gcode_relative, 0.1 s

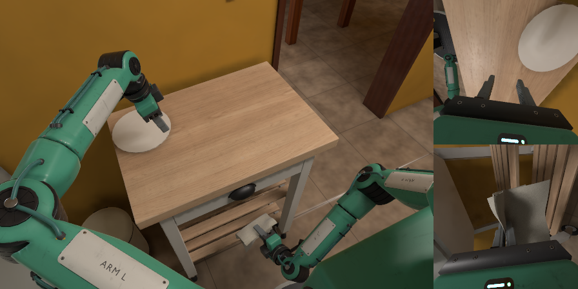R 448 42 548, 93 13 -34, -33 -6 -94, 4. L 684 246 1024, 0 -25 -97, 100 1 0, 50. Camera 92 293 1620, 58 -20 -79, -40 -91 -6

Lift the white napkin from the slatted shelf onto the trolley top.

T1 G91 G1 X-3.9 Y-0.6 Z1.2 A0.0 B0.0 C0.0 S0.0
